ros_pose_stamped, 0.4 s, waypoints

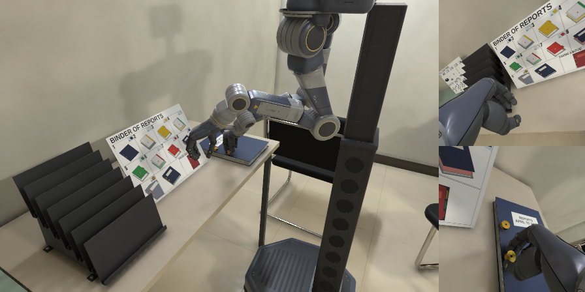R 416 -80 43, 0 0 -100, 79 -61 0, 16, tips 15 32 124, 22 61 125, 3 63 125, -13 56 121, -27 58 109. L 343 302 241, 0 0 -100, -97 -26 0, 20, tips 15 -29 124, 21 -64 126, 4 -64 125, -12 -65 122, -28 -67 109. Base. Camera -96 1077 739, 39 -80 -47, -90 -44 -1
right_pose: {position: {x: 0.4160, y: -0.0802, z: 0.0434}, orientation: {x: -0.898, y: -0.441, z: 0.001, w: 0.001}}
right_gripper: {position: 0.0159}
right_thumb: {thumb_x: 0.0150, thumb_y: 0.0315, thumb_z: 0.1237}
right_index: {index_x: 0.0216, index_y: 0.0615, index_z: 0.1254}
right_middle: {middle_x: 0.0034, middle_y: 0.0633, middle_z: 0.1252}
right_ring: {ring_x: -0.0128, ring_y: 0.0563, ring_z: 0.1212}
right_little: {little_x: -0.0271, little_y: 0.0580, little_z: 0.1093}
left_pose: {position: {x: 0.3430, y: 0.3016, z: 0.2407}, orientation: {x: 0.794, y: -0.608, z: -0.001, w: 0.000}}
left_gripper: {position: 0.0199}
left_thumb: {thumb_x: 0.0151, thumb_y: -0.0294, thumb_z: 0.1242}
left_index: {index_x: 0.0210, index_y: -0.0642, index_z: 0.1255}
left_middle: {middle_x: 0.0041, middle_y: -0.0645, middle_z: 0.1253}
left_ring: {ring_x: -0.0125, ring_y: -0.0650, ring_z: 0.1217}
left_little: {little_x: -0.0276, little_y: -0.0672, little_z: 0.1092}
base: {forward: 0.0000, left: 0.0000, turn_left: 0.000}

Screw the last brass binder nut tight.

right_pose: {position: {x: 0.4165, y: -0.0824, z: 0.0437}, orientation: {x: -0.998, y: -0.064, z: 0.003, w: 0.002}}
right_gripper: {position: 0.0010}
right_thumb: {thumb_x: 0.0165, thumb_y: 0.0413, thumb_z: 0.1211}
right_index: {index_x: 0.0205, index_y: 0.0546, index_z: 0.1233}
right_middle: {middle_x: 0.0044, middle_y: 0.0585, middle_z: 0.1241}
right_ring: {ring_x: -0.0128, ring_y: 0.0562, ring_z: 0.1212}
left_pose: {position: {x: 0.3435, y: 0.3020, z: 0.2404}, orientation: {x: 0.794, y: -0.608, z: -0.001, w: 0.000}}
left_gripper: {position: 0.0194}
left_thumb: {thumb_x: 0.0151, thumb_y: -0.0298, thumb_z: 0.1244}
left_index: {index_x: 0.0210, index_y: -0.0647, index_z: 0.1255}
left_middle: {middle_x: 0.0041, middle_y: -0.0640, middle_z: 0.1255}
left_little: {little_x: -0.0276, little_y: -0.0671, little_z: 0.1091}
